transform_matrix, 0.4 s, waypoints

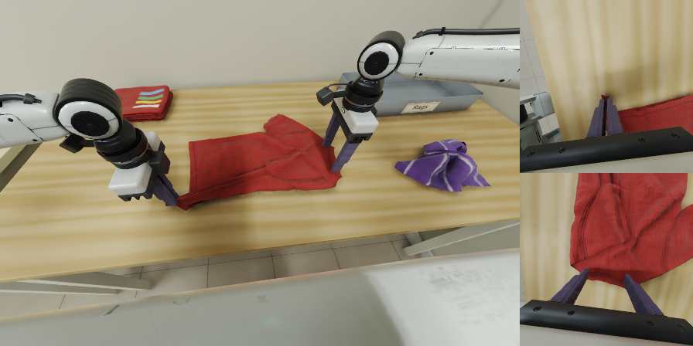R 459 -258 39, 0 0 -100, 100 -6 0, 85. L 374 187 27, 0 -1 -100, 100 0 0, 5. Base. Head -7 54. Camera 142 -9 429, 58 -7 -81, -12 -99 0
right matrix: 0.065 0.998 0.001 0.459 0.998 -0.065 0.000 -0.258 0.001 0.001 -1.000 0.039; gripper: 0.085
left matrix: 0.003 1.000 0.000 0.374 1.000 -0.003 -0.006 0.187 -0.006 0.000 -1.000 0.027; gripper: 0.005
base: 0.000 0.000 0.000
head: -0.120 0.949

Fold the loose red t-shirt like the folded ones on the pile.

right matrix: 0.106 0.994 0.001 0.458 0.994 -0.106 0.000 -0.262 0.000 0.001 -1.000 0.016
left matrix: 0.001 1.000 0.000 0.374 1.000 -0.001 -0.004 0.187 -0.004 0.000 -1.000 0.027; gripper: 0.006
head: -0.117 0.948
